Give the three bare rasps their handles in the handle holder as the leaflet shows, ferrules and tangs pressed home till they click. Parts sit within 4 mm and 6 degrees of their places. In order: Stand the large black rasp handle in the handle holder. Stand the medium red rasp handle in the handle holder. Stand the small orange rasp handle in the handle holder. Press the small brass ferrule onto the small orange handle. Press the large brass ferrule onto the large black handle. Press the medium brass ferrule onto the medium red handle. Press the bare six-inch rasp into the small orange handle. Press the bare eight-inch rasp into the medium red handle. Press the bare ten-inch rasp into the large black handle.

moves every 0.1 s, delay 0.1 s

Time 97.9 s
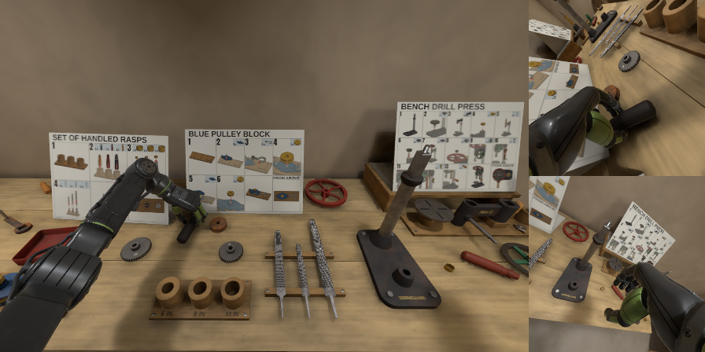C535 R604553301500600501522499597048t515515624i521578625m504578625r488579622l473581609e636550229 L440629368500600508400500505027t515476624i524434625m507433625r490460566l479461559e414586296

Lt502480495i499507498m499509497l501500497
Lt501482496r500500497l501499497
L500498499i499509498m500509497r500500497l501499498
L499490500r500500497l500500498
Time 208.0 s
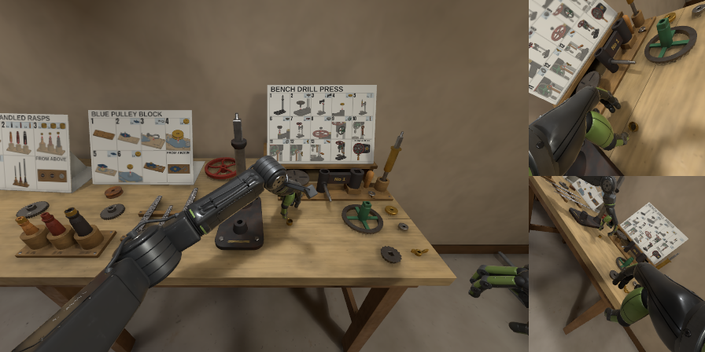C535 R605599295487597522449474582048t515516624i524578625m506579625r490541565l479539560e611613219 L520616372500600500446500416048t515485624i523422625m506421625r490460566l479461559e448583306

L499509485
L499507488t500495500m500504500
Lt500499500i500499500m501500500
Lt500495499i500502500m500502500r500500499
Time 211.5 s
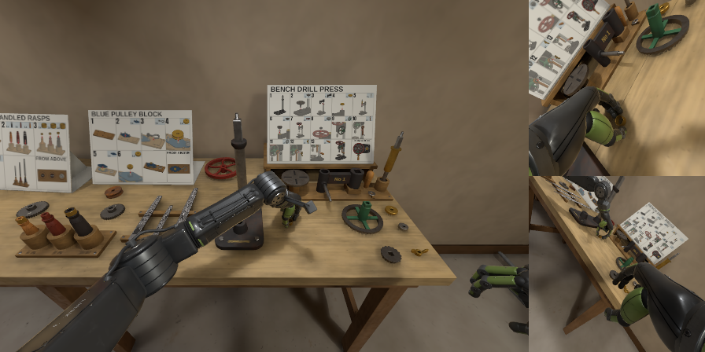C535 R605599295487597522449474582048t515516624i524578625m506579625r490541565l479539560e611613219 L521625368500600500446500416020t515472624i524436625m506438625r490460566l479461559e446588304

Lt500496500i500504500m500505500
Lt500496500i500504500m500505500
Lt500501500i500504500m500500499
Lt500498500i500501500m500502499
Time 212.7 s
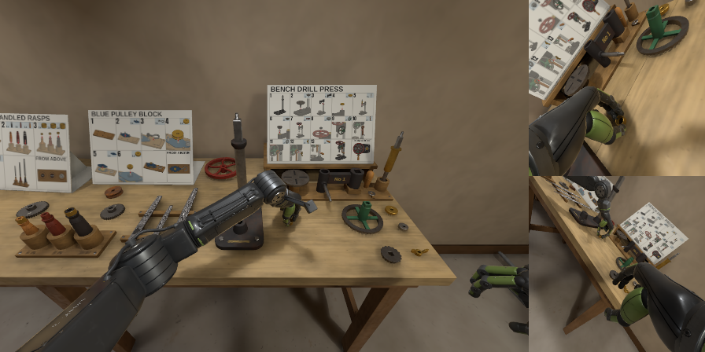C535 R605599295487597522449474582048t515516624i524578625m506579625r490541565l479539560e611613219 L520620368500600500446500416013t515469624i524440625m507441625r490460560l479460554e445586305

L481463496r500499497l500499498
L471464494500501500500
L463466492t501487496m499508497l500499498
L458469492t501485496i499507498r499499499
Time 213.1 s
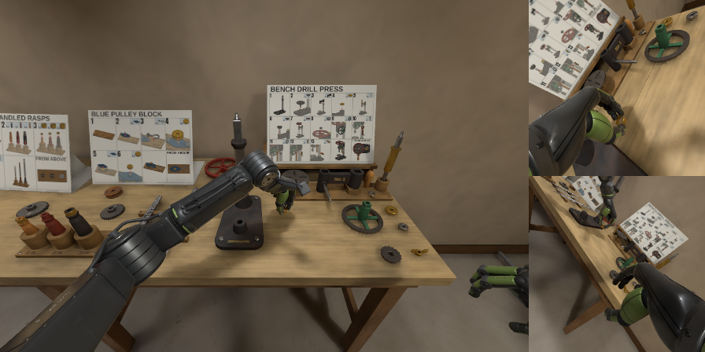C535 R605599295487597522449474582048t515516624i524578625m506579625r490541565l479539560e611613219 L509605366500600500446500416013t515469624i523440625m507441625r490459557l479459552e435581305

L457471491t501484495m499509496l500499499
L455474491t501483494i499508497r500499499e464489494
L453477491t501483495r500499499
L452479490
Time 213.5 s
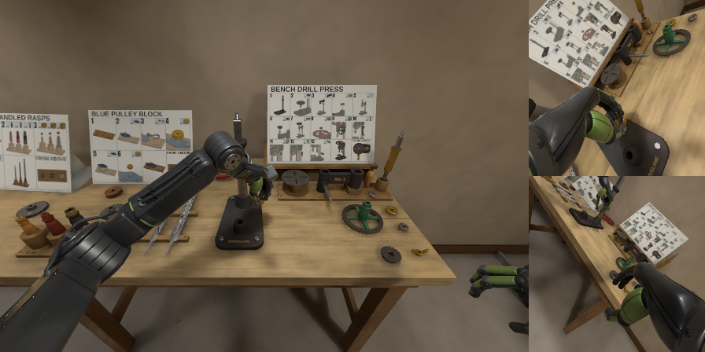C535 R605599295487597522449474582048t515516624i524578625m506579625r490541565l479539560e611613219 L490594362500600501446500416012t515468624i524440625m506442625r490458556l478458551e419577302

L452481490
L451484490499501500500
L450486490
L450488490
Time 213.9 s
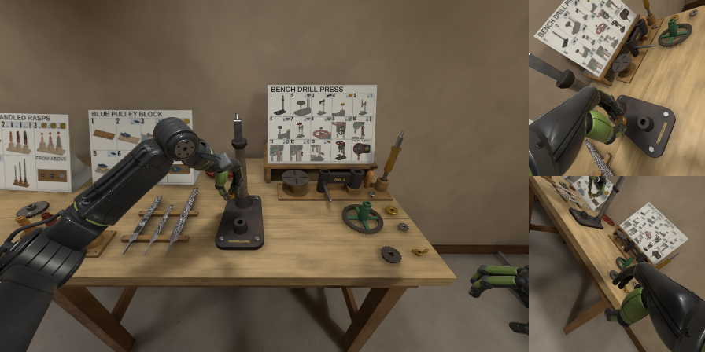C535 R605599295487597522449474582048t515516624i524578625m506579625r490541565l479539560e611613219 L469587357500600500445500416012t515468624i524440625m506442625r490458556l478458551e404576295

L450490490
L449492490500501501500
L449494490
L449496490
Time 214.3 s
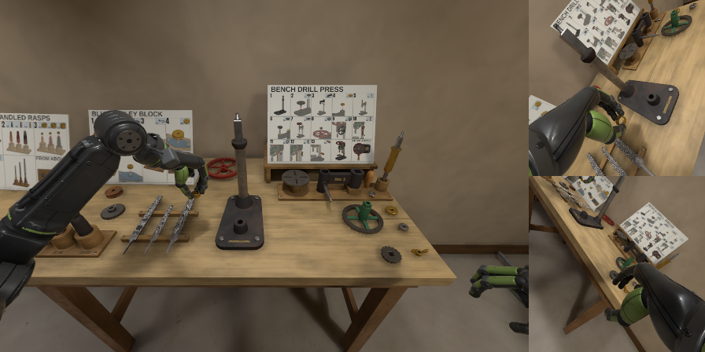C535 R606599295487597522449474582048t515516624i524578625m506579625r490541565l479539560e611613219 L450584353499600501444500417012t515468624i524440625m506442625r490458556l478458551e392574284

L449497490
L449497490
L449498490
L449499490e480493471
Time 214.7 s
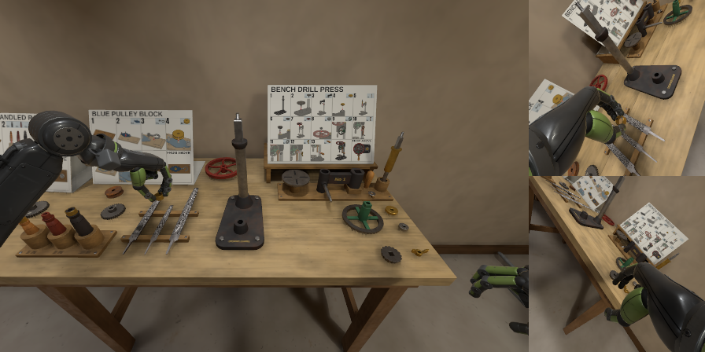C535 R606599295487597522449474582048t515516624i524578625m506579625r490541565l479539560e611613219 L428583348499600500444500417012t515468624i524440625m506442625r490458556l478458551e382573271

L449500491499501500500e483491474
L450500490
L450499490
L452497491
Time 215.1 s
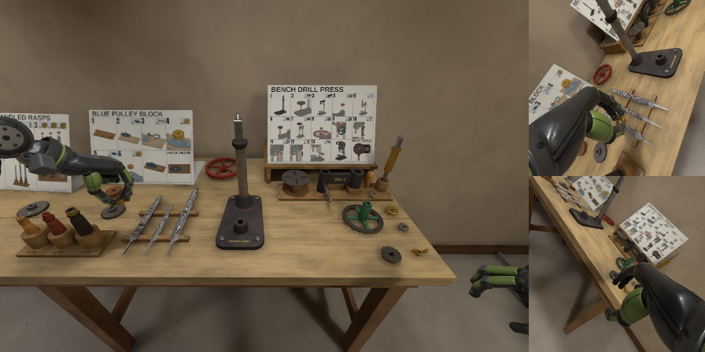C535 R606599295487597522449474582048t515516624i524578625m506579625r490541565l479539560e611613219 L406583343500600500444500417012t515468624i524440625m506442625r490458556l478458551e376570260

L455496491
L464495493
L474495495
L486496498
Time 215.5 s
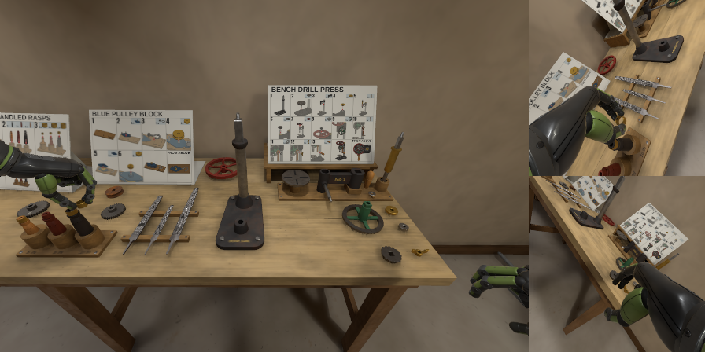C535 R606599295487597522449474582048t515516624i524578625m506579625r490541565l479539560e611613219 L388581340500600500444500417012t515468624i524440625m506442625r490458556l478458551e374567256

hold
hold
hold
hold
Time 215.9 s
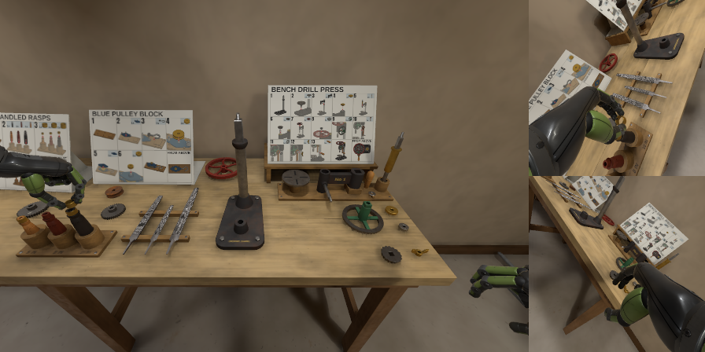C535 R606599295487597522449474582048t515516624i524578625m506579625r490541565l479539560e611613219 L386581339499600500444499417012t515468624i524440625m506442625r490458556l478458551e374567256

hold
L501500500
L502500501
hold
hold
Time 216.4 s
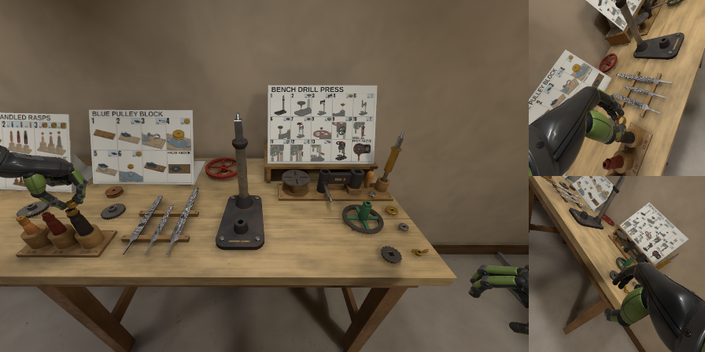C535 R606599295487597522449474582048t515516624i524578625m506579625r490541565l479539560e611613219 L386581339499600499444499417012t515468624i524440625m506442625r490458556l478458551e374567256

hold
B501504500
B504515500
B507530501
B510543501
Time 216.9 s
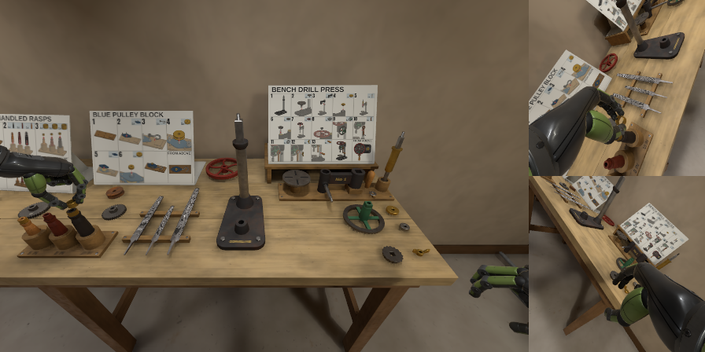C535 R605599295486596522449474582048t515516624i524578625m506579625r490541565l479539560e607613220 L386580340499600500444499417012t515468624i524440625m506442625r490458556l478458551e369567257

L493504501500500499500 B511549501
B511547501
B509539501
B506526501
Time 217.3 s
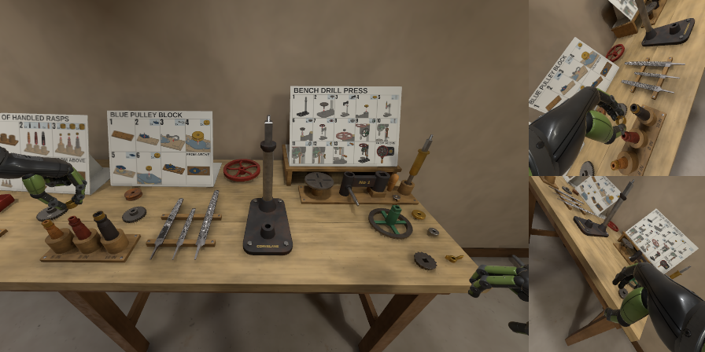C535 R606598295487597522449475582048t515516624i524578625m506579625r490541565l479539560e611613219 L387582339500600500444500417012t515468624i524440625m506442625r490458556l478458551e374567256

hold
hold
hold
hold
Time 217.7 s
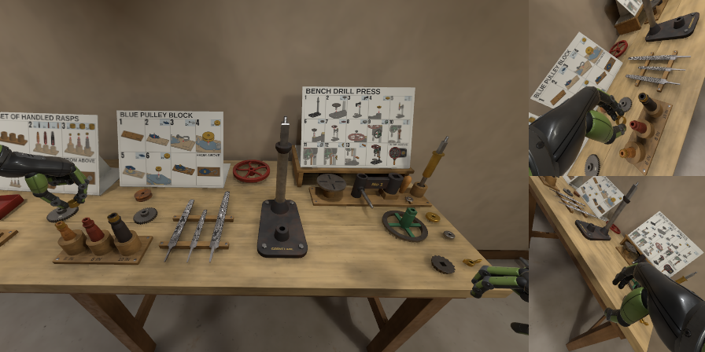C535 R606599295486597522449474582048t515516624i524578625m506579625r490541565l479539560e611613219 L387580339499600500443499418012t515468624i524440625m506442625r490458556l478458551e373567256

hold
L496501501
hold
hold
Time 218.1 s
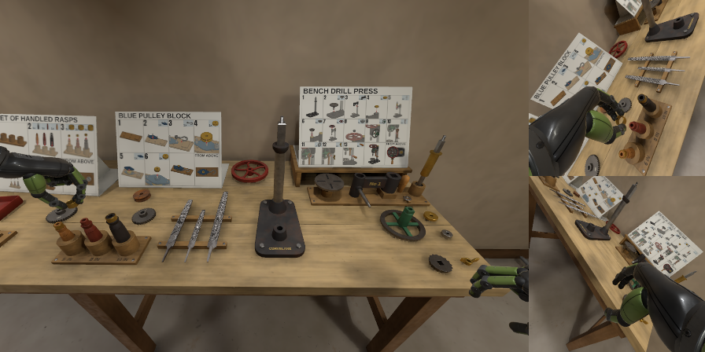C535 R606599295487597522449474582048t515516624i524578625m506579625r490541565l479539560e612613219 L386581339500600500444500417012t515468624i524440625m506442625r490458556l478458551e374567256

L501500500
L501506499
L500513499
L500516499
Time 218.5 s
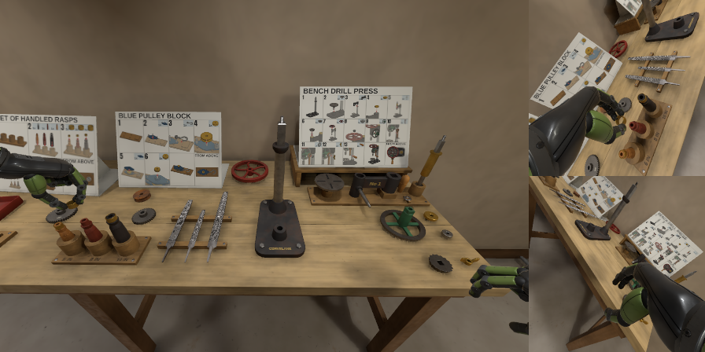C535 R606599295487597522449474582048t515516624i524578625m506579625r490541565l479539560e611613219 L386583339499600500444499417012t515468624i524440625m506442625r490458556l478458551e373568255

L500515499
L500508500t502483494i498508497m500508497r500499499
L500502500
hold
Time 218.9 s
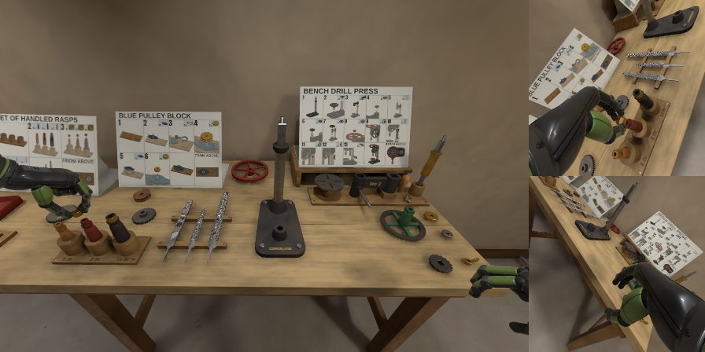C535 R606599295487597522449474582048t515516624i524578625m506579625r490541565l479539560e611613219 L386588339500600500444500417012t516468624i524440625m506441626r490457556l478458551e373569253

hold
hold
L501501499503500502500t501489497i499507498m500506498
L501503497507500503500
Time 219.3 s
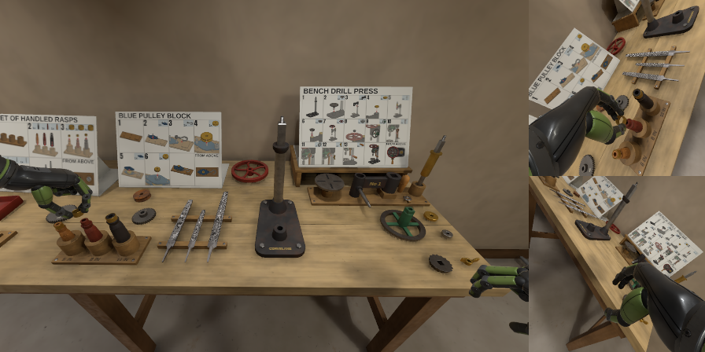C535 R606599295487597522449474582048t515516624i524578625m506579625r490541565l479539560e611613219 L386588339499600500444500417012t516468624i524440625m506441626r490457556l478458551e372568251

L502505494510500504500
L503505493512500504500m499507497
L502504494510500503500
L502503496508500502500t501487496
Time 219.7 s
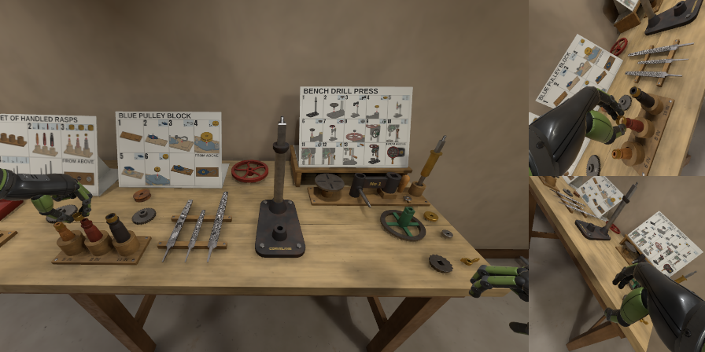C535 R606599295487597522449474582048t515516624i524578625m506579625r490541565l479539560e611613219 L387591337493599515443508418013t515469624i524440625m506441626r490457556l478458551e369562239

Li498506498
hold
L500500501500500500500
hold
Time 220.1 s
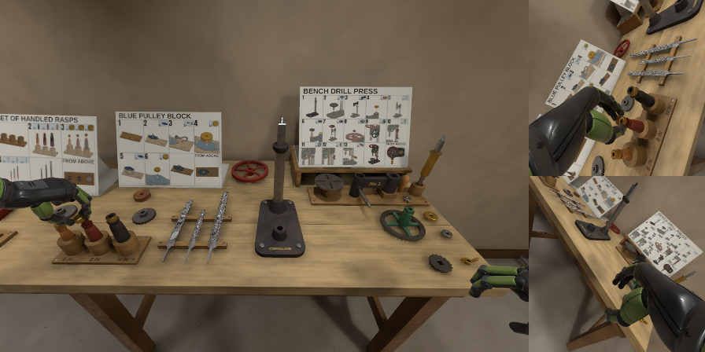C535 R606599295487597522449474582048t515516624i524578625m506579625r490541565l479539560e611613219 L387591337491598520443512418013t515469624i523440625m506441626r490457556l478458551e369559235

hold
hold
L500500501501500500500
L500501501502500500500
L500502502502500501500
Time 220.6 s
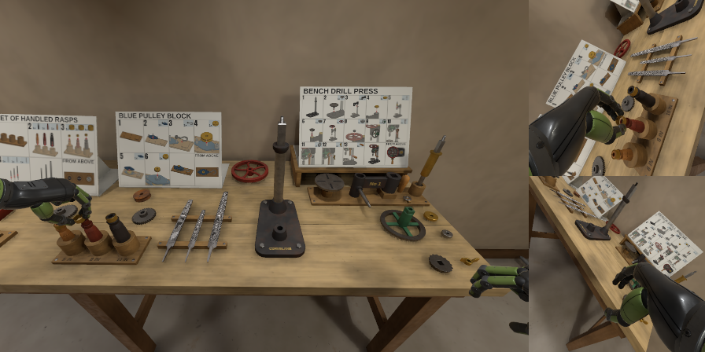C535 R606599295487597522449474582048t515516624i524578625m506579625r490541565l479539560e611613219 L387592337491597522443513419013t515469624i523440625m506441626r490457556l478458551e369558235

L500502503
L500502503501500500500
L499502503
hold
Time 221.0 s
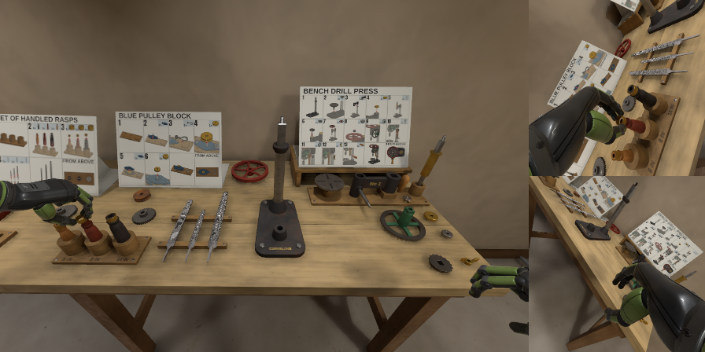C535 R606599295487597522449474582048t515516624i524578625m506579625r490541565l479539560e611613219 L386593338491597523443514419013t515469624i523440625m506441626r490457556l478458551e369558235

L500501502
L500501502499500500500
L500502503498500499500
L500502503496500499500
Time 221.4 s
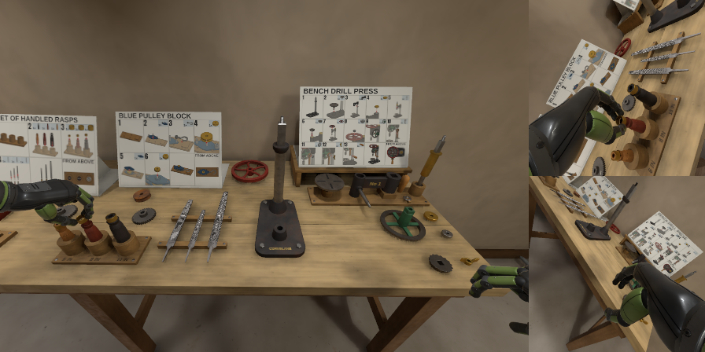C535 R606599295487597522449474582048t515516624i524578625m506579625r490541565l479539560e611613219 L386594339491597522443513419013t515469624i523440625m506441626r490457556l478458551e369560237

L499501503493500498500
L499501503491500497500
L500503503491500497500
L500503502492500498500
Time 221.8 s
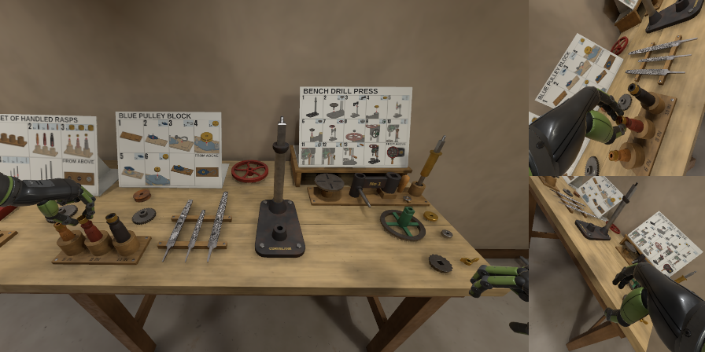C535 R606599295487597522449474582048t515516624i524578625m506579625r490541565l479539560e611613219 L386595339495599511444506418013t515469624i523440625m506442626r490457556l478458551e371567244

L500502501493500498500
L500502500495500499500
L501503500
L500502500t500488496
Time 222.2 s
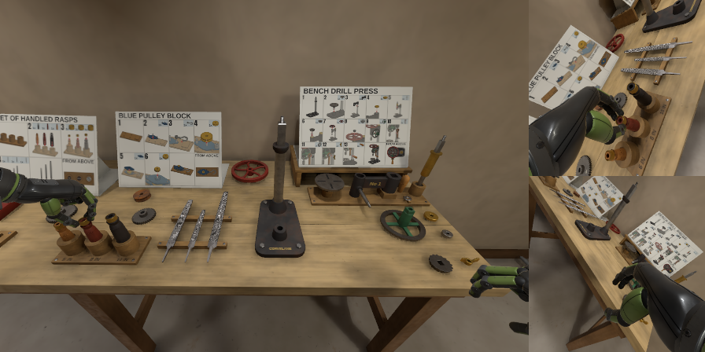C535 R606599295487597522449474582048t515516624i524578625m506579625r490541565l479539560e611613219 L386596339497600503444501417013t515469624i523440625m506442626r490457556l478458551e372569248

L500502500
L500502500
L501502500
L500503500t501487496
